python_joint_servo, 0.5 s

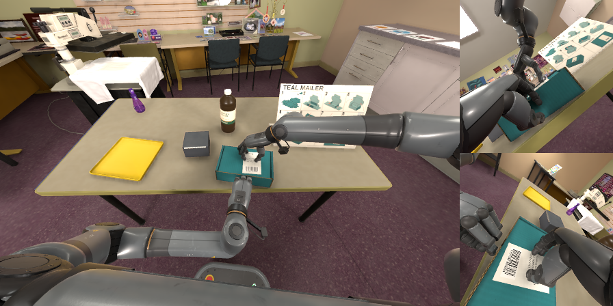R joints 85 59 -95 106 110 -31 -25, 546 -40 807, -2 3 -100, 24 97 2, 38, tips 17 23 123, 26 70 125, 6 84 127, -15 71 121. L joints 20 32 -82 109 -57 -79 97, 442 -23 758, 68 -3 -73, -73 6 -68, 6, tips 17 -31 123, 25 -62 125, 6 -44 75, -13 -40 67. Torso joints 555. Base. Head 6 49. Camera 126 7 1307, 66 6 -75, 10 -100 0
right.servo_j([1.486, 1.028, -1.659, 1.858, 1.918, -0.548, -0.435])
right.gripper.move(0.038)
right.move_thumb(0.017, 0.023, 0.123)
right.move_index(0.026, 0.070, 0.125)
right.move_middle(0.006, 0.084, 0.127)
right.move_ring(-0.015, 0.071, 0.121)
left.servo_j([0.356, 0.554, -1.427, 1.904, -0.999, -1.380, 1.701])
left.gripper.move(0.006)
left.move_thumb(0.017, -0.031, 0.123)
left.move_index(0.025, -0.062, 0.125)
left.move_middle(0.006, -0.044, 0.075)
left.move_ring(-0.013, -0.040, 0.067)
torso.move(0.555)
base.move(0.000, 0.000, 0.000)
head.move(0.097, 0.850)

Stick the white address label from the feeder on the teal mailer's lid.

right.servo_j([1.501, 1.085, -1.727, 1.999, 1.821, -0.507, -0.323])
right.gripper.move(0.034)
right.move_index(0.026, 0.071, 0.125)
right.move_middle(0.006, 0.075, 0.127)
left.servo_j([0.357, 0.552, -1.426, 1.902, -0.996, -1.379, 1.700])
base.move(0.000, 0.000, 0.001)
head.move(0.095, 0.849)
